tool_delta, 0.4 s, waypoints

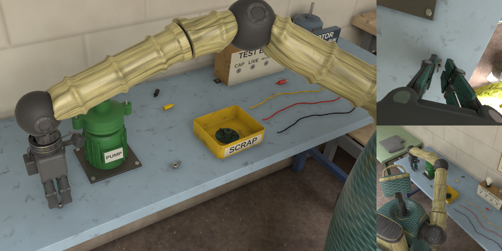R -266 698 618, 0 100 1, 46 1 -89, 20. Camera 1519, 3 62 79, 100 -5 0

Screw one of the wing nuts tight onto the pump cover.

R500500511500500500500
